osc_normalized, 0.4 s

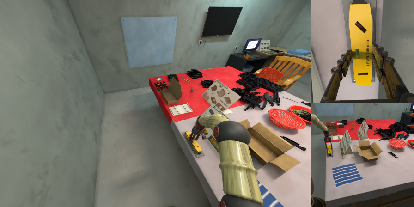R 675 191 65, -1 0 -100, -75 66 0, 49. Base. Camera 52 238 974, 64 39 -66, 52 -85 0

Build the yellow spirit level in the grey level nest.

[-0.001, -0.005, -0.039, 0.000, 0.000, 0.000, 0.40, 0.000, 0.000, 0.000]
